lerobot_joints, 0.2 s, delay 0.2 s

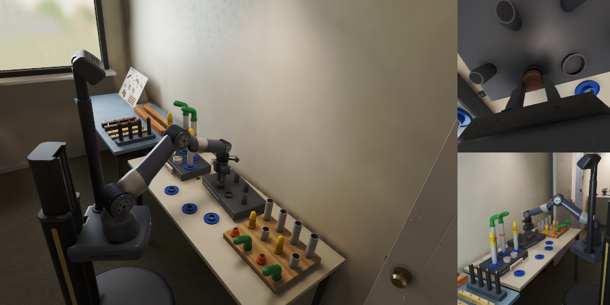R joints -40 62 49 0 69 14, 532 390 105, 0 -1 -100, 43 -90 1, 38. Torso joints 446. Base. Camera 362 -995 1085, 13 86 -49, 99 -10 8
{"j1.pos": -39.6, "j2.pos": 62.3, "j3.pos": 48.5, "j4.pos": -0.3, "j5.pos": 69.5, "j6.pos": 14.2, "grip.pos": 35, "t1.pos": 445.6, "forward.pos": 0.0, "left.pos": 0.0, "turn_left.pos": 0.0}

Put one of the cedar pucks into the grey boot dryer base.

{"j1.pos": -39.5, "j2.pos": 63.8, "j3.pos": 48.8, "j4.pos": -0.3, "j5.pos": 67.6, "j6.pos": 14.2, "grip.pos": 27, "t1.pos": 445.7, "forward.pos": 0.0, "left.pos": 0.0, "turn_left.pos": 0.0}
